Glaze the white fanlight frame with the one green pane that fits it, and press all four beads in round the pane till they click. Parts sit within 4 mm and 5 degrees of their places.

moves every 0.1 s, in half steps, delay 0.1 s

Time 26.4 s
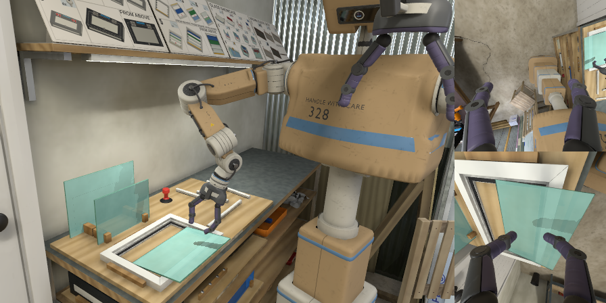C516 R479625474466594492583526450045t500469646i500531647e471524514 L560510361500600500431500572126t500575646i500426647e616443388

R449488605503500487500
R449490603503500487500
R450492601502502489500
R450492601502502489500
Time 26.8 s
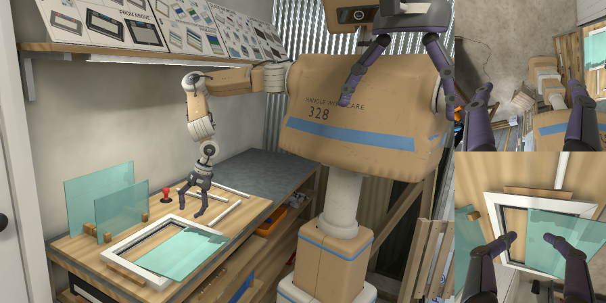C516 R468623495475597494584519450045t500469646i500531647e476517543 L560510361500600500431500572126t500575646i500426647e615443388

R450494601504502489500
R450494601503500487500
R451496603503500487500
R451498603503502487500
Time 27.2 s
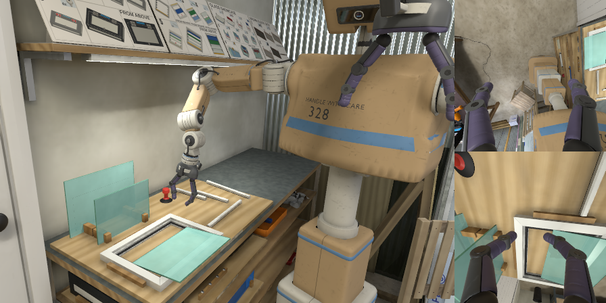C516 R458623516483599496585512449045t500469646i500531647e483514557 L560510361500600500431500572126t500575646i500426647e615443388

R450500601504502489500
R450502601504502489500
R452502600504502489500
R452504598504502489500
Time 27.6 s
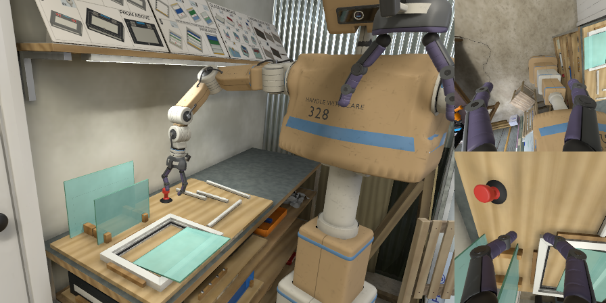C516 R448624537492600498585505448045t500469646i500531647e485514559 L560510361500600500431500572126t500575646i500426647e615443388

R458504589504502491500
R463504576503502493500
R475502553503502495500
R485500534
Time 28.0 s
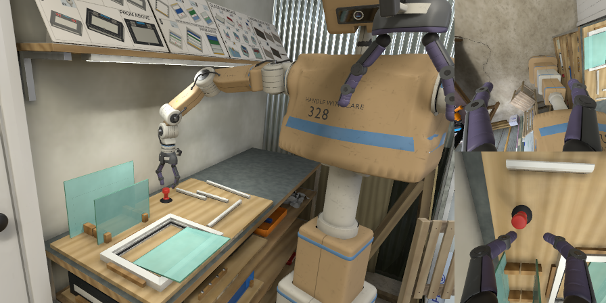C516 R439625555499600499585500447045t500469646i500531647e481517554 L560510361500600500431500572126t500575646i500426647e616443388

R493498516502500500500
R499496506
hold
hold
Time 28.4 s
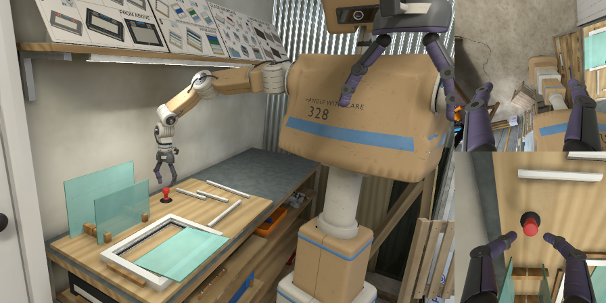C516 R437626558500600500585500447045t500469646i500531647e481518552 L560510361500600500431500572126t500575646i500426647e616443388

R504496499
hold
R504500499
R504508499
R506520499
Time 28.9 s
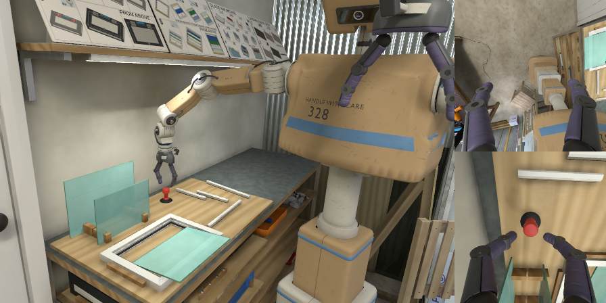C516 R437627558500600500585500447045t500469646i500531647e481519552 L560510361500600500431500572126t500575646i500426647e615443388

R504532499
R504534499
R506528499
R506516499
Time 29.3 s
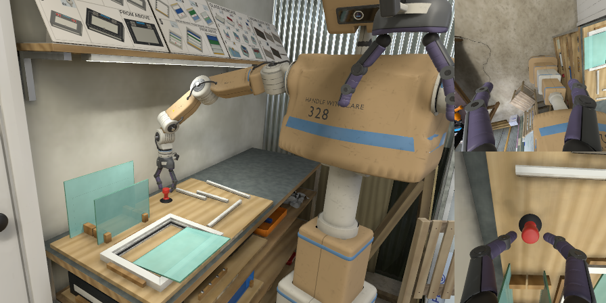C516 R437634558500600500585500447045t500469646i500531647e480524548 L560510361500600500431500572126t500575646i500426647e615443388

hold
hold
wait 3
R503494497
hold
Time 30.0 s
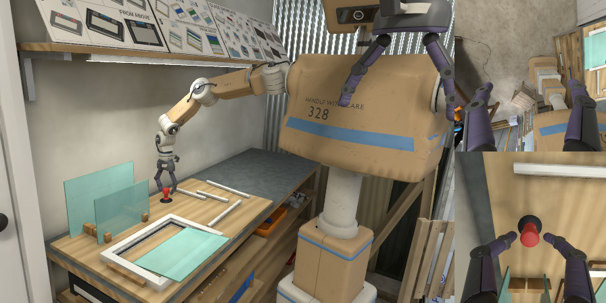C516 R438635558500600500585500447045t500469646i500531647e480525548 L560510361500600500431500572126t500575646i500426647e616443388

hold
hold
Rt500506500i500495500
hold
Rt500506500i500495500
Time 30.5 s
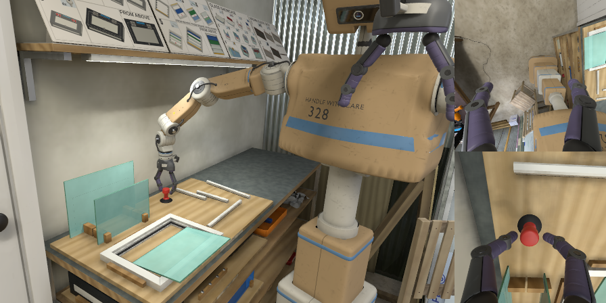C516 R438634557500600500585500447037t500473646i500527647e480525548 L560510361500600500431500572126t500575646i500426647e616443388

Rt500506500i500495500
Rt500506500i500495500
Rt500501500i500495500
Rt500502499i500499499
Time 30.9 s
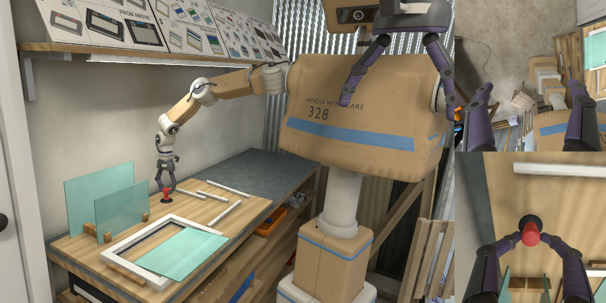C516 R438634557500600500585500447029t500477647i500523647e480525548 L560510361500600500431500572126t500575646i500426647e616443388

Rt500513495i500483494
R504496499t500525489i500468485
Rt500531484i500458476
Ri500458476
Rt500529486
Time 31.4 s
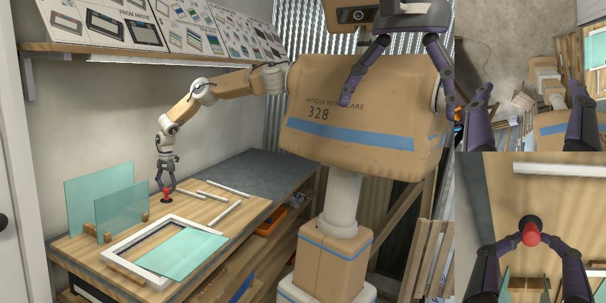C516 R438635557500600500585500447024t500481645i500522646e480525548 L560510361500600500431500572126t500575646i500426647e616443388

Rt500528486
Ri500457476
hold
R504492499
R505486497
R509480486
R514474468
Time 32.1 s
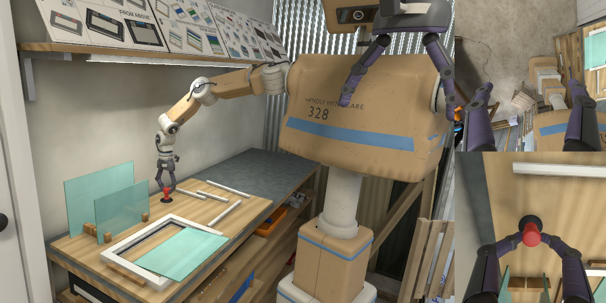C516 R438633557500600500585500447024t500481645i500522646e480523549 L560510361500600500431500572126t500575646i500426647e616443388

R520470449500500498500
R526468429497500497500
R532472411
R536476400497500497500
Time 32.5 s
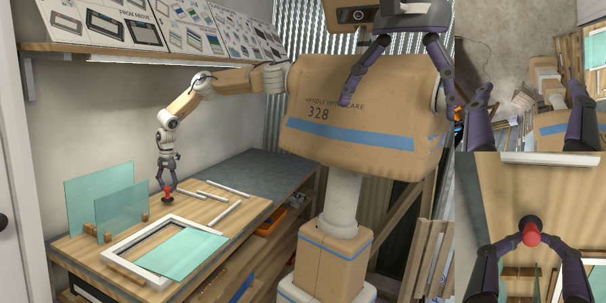C516 R442628545501600499585499447024t500481645i500522646e480517552 L560510361500600500431500572126t500575646i500426647e615443388

R536478400
R537480398499500496500
R537484398497500497500
R536486394497500495500
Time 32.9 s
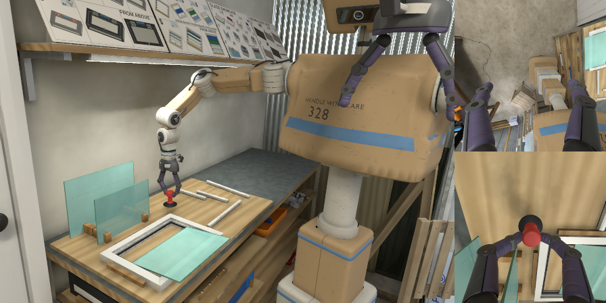C516 R448625524503600498585497447024t500481645i500522646e478517549 L560510361500600500431500572126t500575646i500426647e615443388

R537488396
R537488398499500496500
R537490396497500497500
R538492393497500497500e479506431
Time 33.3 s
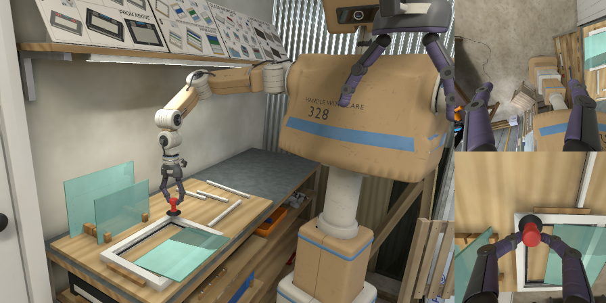C516 R455623503505600497585494447024t500481645i500522646e474518538 L560510361500600500431500572126t500575646i500426647e616443388

R537494398497500497500
R537496398497500497500
R538498400497500497500
R537500396497500497500
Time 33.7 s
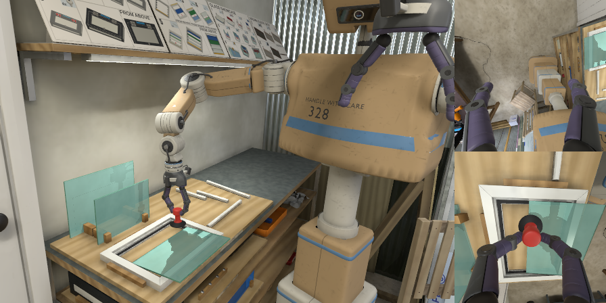C516 R462623481508600495585491447024t500481645i500522646e471521524 L560510361500600500431500572126t500575646i500426647e616443388

R533502405
R531502416498500498500
R525502437
R518500459
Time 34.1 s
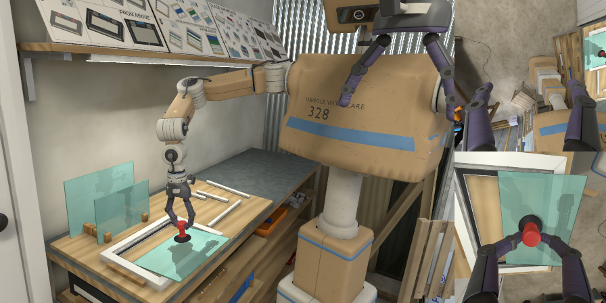C516 R468624462509599494584489447024t500481645i500522646e471524509 L560511361500600500431500572126t500575646i500426647e616443388

R511498477
hold
hold
hold
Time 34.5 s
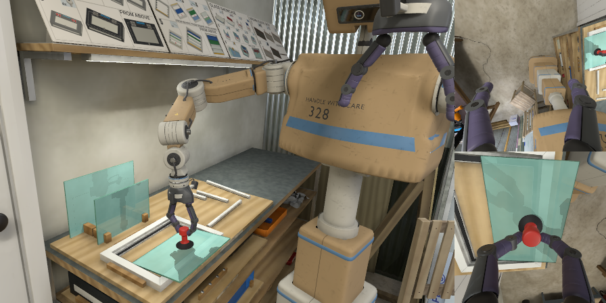C516 R470624458509599494584489447024t500481645i500522646e472525507 L560510361500600500431500572126t500575646i500426647e616443388

hold
hold
R502498502
hold
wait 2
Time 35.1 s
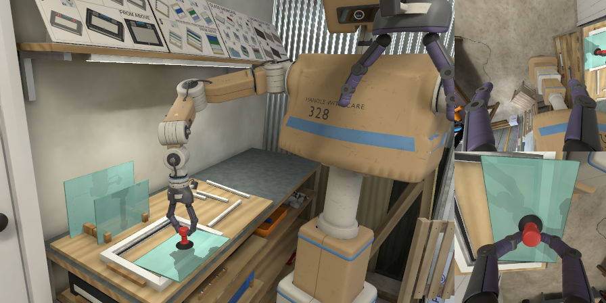C516 R470624458509599494584489447024t500481645i500522646e472525507 L560510361500600500431500572126t500575646i500426647e616443388

R502502502
R500508502500500498500
R500514502t500527487i500457475
R502520502
R504520501
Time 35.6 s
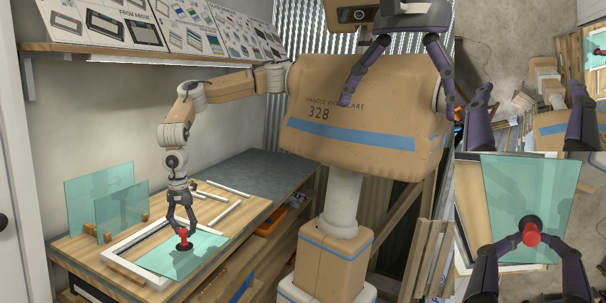C516 R469627458510599494584488447024t500481645i500522646e472527506 L560510361500600500431500572126t500575646i500426647e616443388

R504516499
R504510499
hold
R504506501
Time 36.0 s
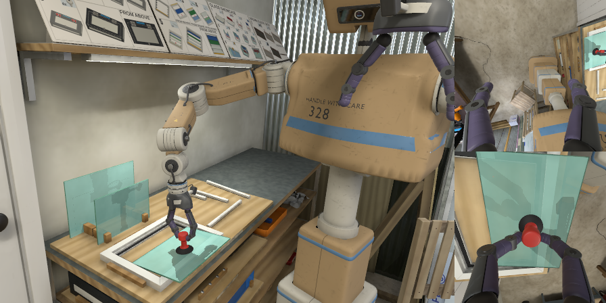C516 R469629458510599494584488447024t500481645i500522645e473528505 L560510361500600500431500572126t500575646i500426647e615443388

R504502501502500502500
R506494501503498505500e498492490
R508484498506498509500
R504478501507498513500
